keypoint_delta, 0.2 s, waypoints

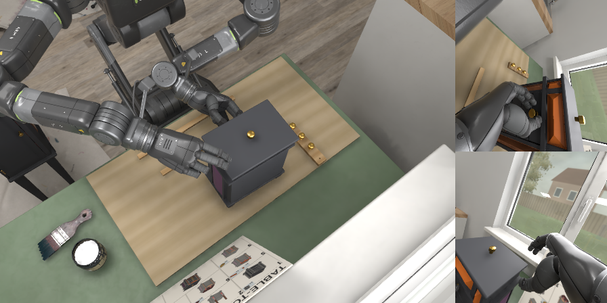R -26 799 362, 61 79 2, 71 -53 -46, 60, tips 15 9 125, 24 84 125, 7 84 126, -10 40 66, -22 39 59. L 23 915 504, 47 2 -88, -74 -53 -41, 25, tips 20 -28 123, 24 -68 126, 6 -68 125, -10 -43 58, -22 -41 52. Base. Camera 1887, 1 90 43, 100 -1 0

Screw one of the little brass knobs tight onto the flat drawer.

R499500500498503501504498497t500500500i500500500m500500500r500500500l500500500 L498501497493494497506506504t491509501i500499500m500498500r500502506l501501506 B500500500
